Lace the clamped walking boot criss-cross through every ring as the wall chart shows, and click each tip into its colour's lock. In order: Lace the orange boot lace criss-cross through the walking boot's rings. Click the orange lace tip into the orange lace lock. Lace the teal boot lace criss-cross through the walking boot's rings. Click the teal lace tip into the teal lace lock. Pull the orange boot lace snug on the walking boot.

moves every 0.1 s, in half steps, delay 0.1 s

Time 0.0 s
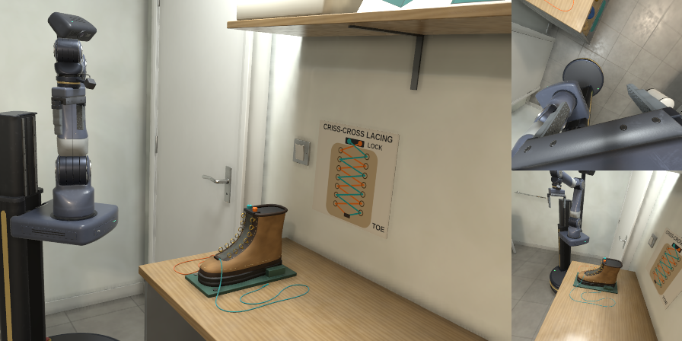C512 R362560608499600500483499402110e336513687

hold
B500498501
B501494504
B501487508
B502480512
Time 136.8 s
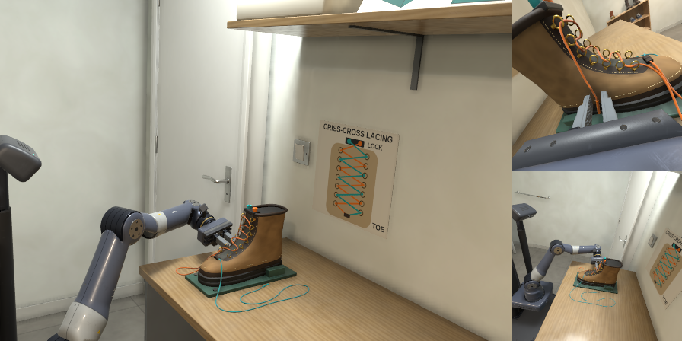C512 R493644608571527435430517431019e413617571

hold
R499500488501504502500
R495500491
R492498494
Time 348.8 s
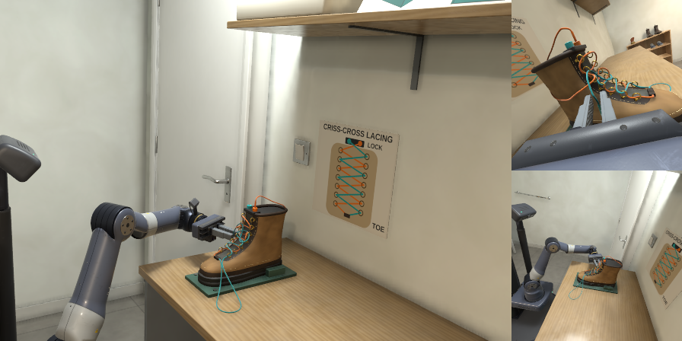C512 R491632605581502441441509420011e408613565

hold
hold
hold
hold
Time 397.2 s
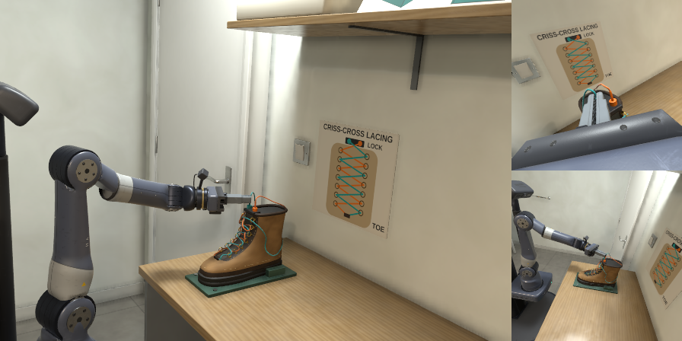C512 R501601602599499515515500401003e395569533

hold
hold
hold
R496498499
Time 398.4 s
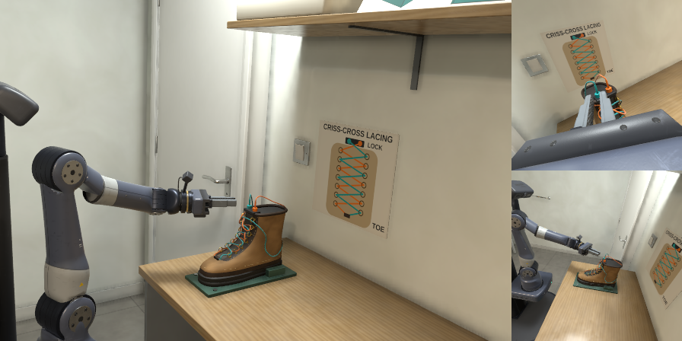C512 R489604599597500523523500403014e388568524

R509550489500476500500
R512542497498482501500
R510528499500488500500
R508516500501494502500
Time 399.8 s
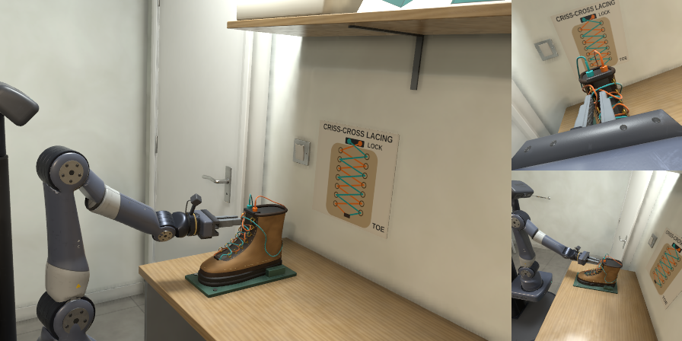C512 R493617599590500543543500410014e390568526

hold
hold
R499500498500500500486
hold
hold
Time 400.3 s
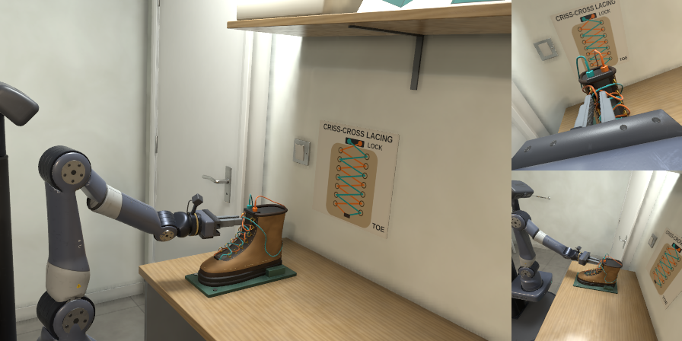C512 R494617599590501543543500410008e391568527

hold
hold
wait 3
R492498502
R485496506
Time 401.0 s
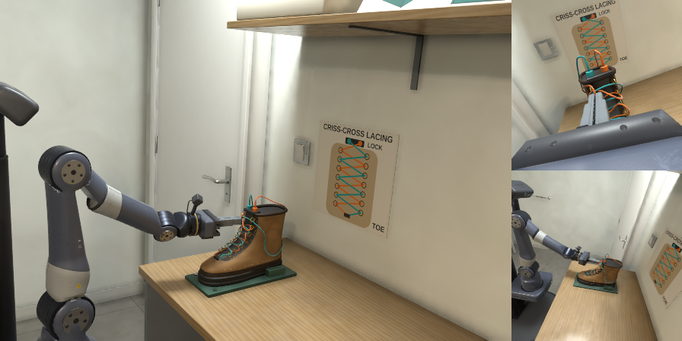C512 R493617599590501543543500410002e390568527

R479494512
R476492519
R477492528
R482492532
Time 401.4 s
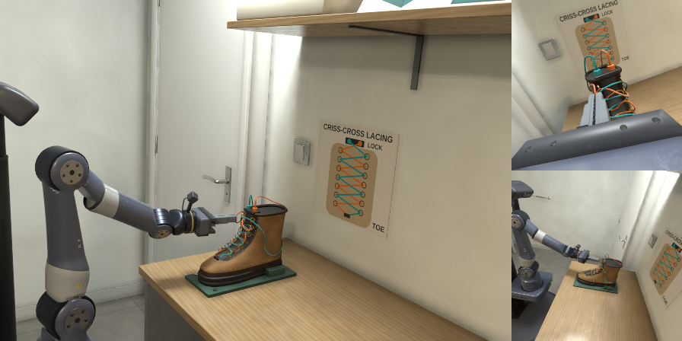C512 R489616602590500543543500410002e389568526

R487492533
R493494533
R497494532
R501496531
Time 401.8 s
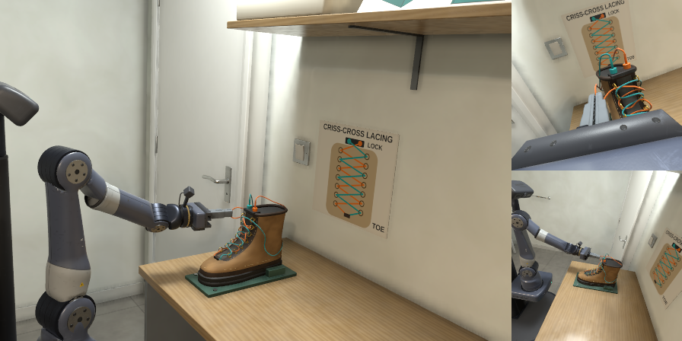C512 R486614610590500543543500410002e392568529

R501496531
R500496529
R501496525
R501498518
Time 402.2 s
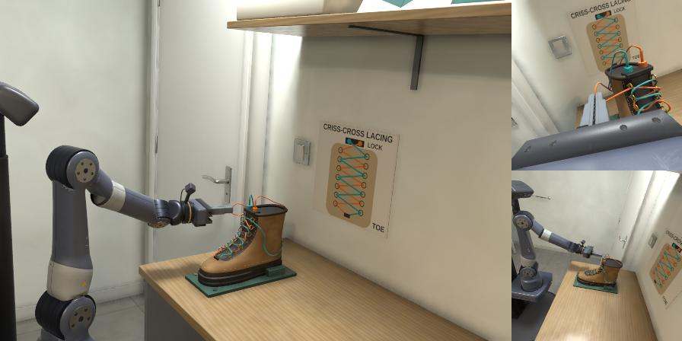C512 R487614616590501543543500410002e394569532

R500500508500498500500
hold
hold
hold
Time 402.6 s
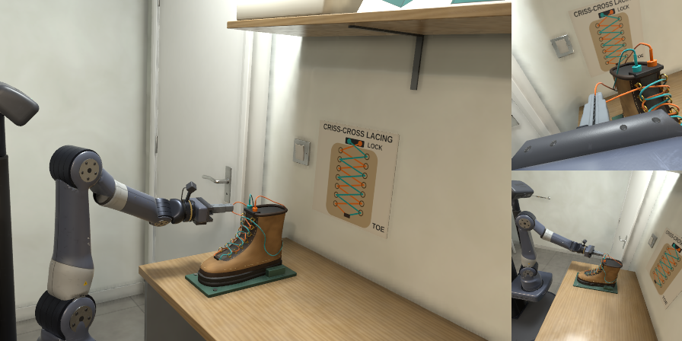C512 R487614619590500544544500410002e395569534

R504498505
R508498512
R511500518
R511500518
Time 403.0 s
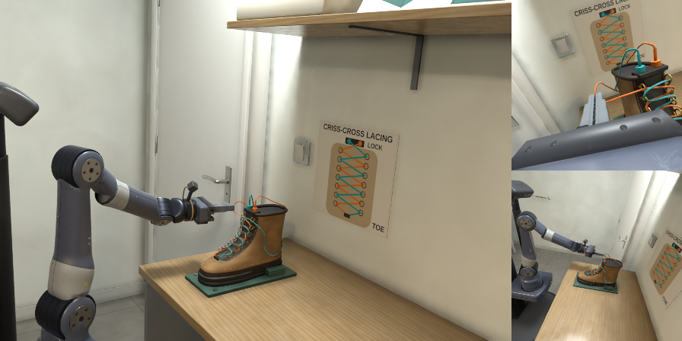C512 R488613622590500544544500410002e396569536

R509500516
R506498515
R504500507
hold
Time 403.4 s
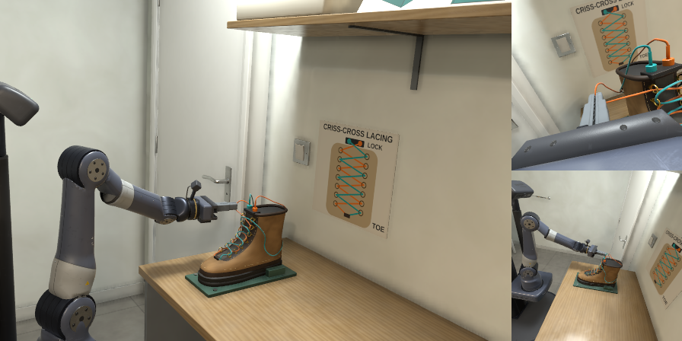C512 R490614625590501544544500410002e398570539

hold
R500498500
R501500498
R506512492
R513524486
R517532480
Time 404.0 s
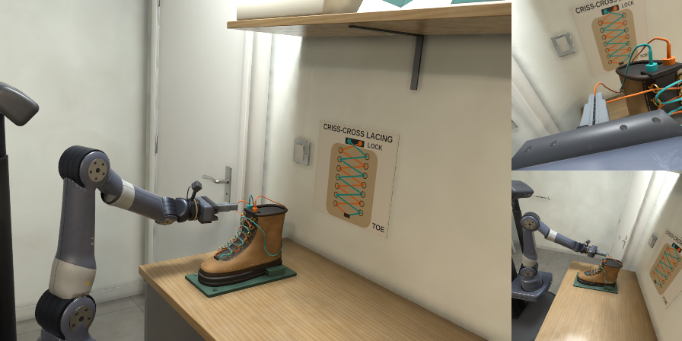C512 R490615624590500544544500410002e398570539

R520534476
R519534474
R519530474
R516524477
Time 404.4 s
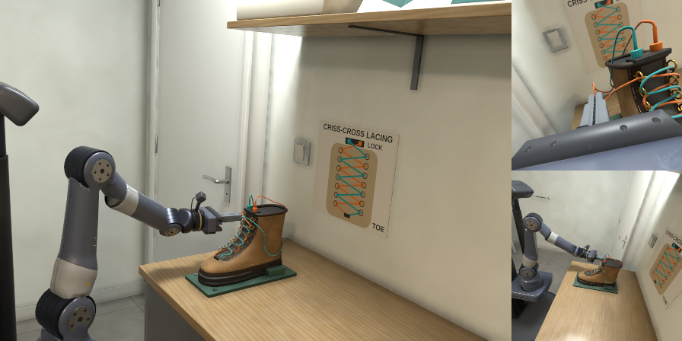C512 R494622620590500544544500410002e401570541

R513520480500502500521
R507510488
hold
hold
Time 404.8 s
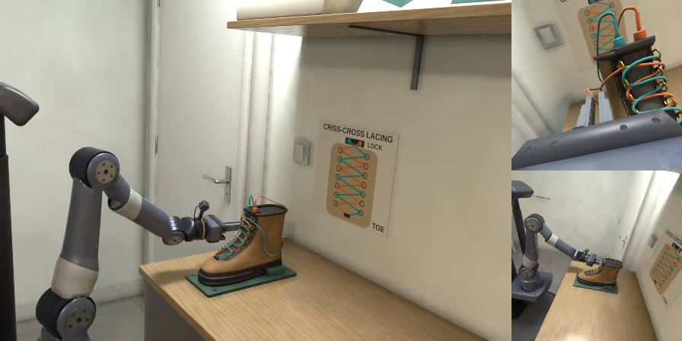C512 R497626616590500543543500410019e403571542

hold
R493498496
R481498493
R470498490
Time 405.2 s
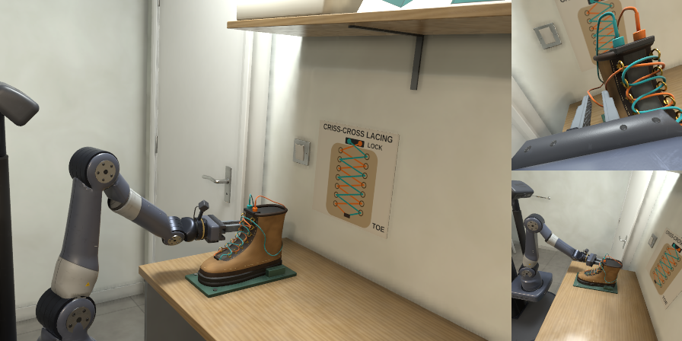C512 R496626615590500543543500410023e402570541

R461494486
R451480483
R444466481
R442452479
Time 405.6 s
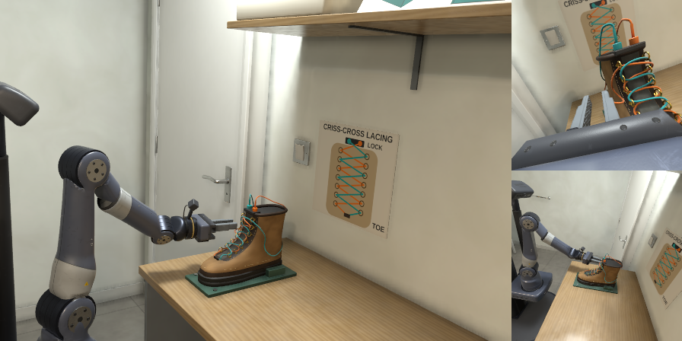C512 R486623613590500543543500410023e394569533

R441444477
R453452482
R467466487
R484484494
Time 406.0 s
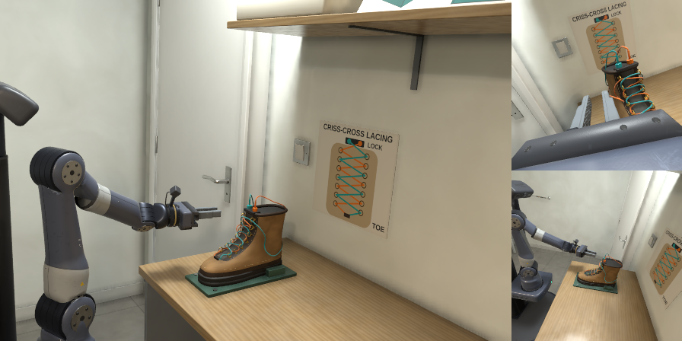C512 R475613609590500543543500410023e386569520

hold
R502498499
hold
hold
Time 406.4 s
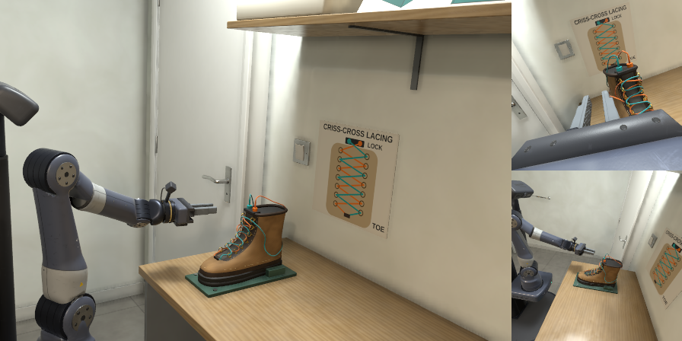C512 R473612608590500543543500410023e386569519

hold
hold
hold
hold
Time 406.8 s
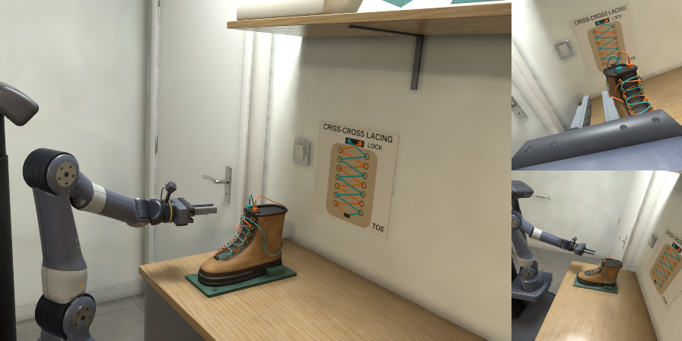C512 R474612608590500543543500410023e386569519

hold
hold
hold
hold
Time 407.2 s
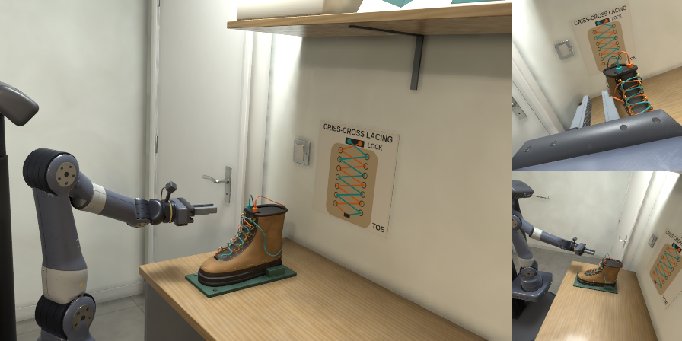C512 R474612608590500543543500410023e386569519

done
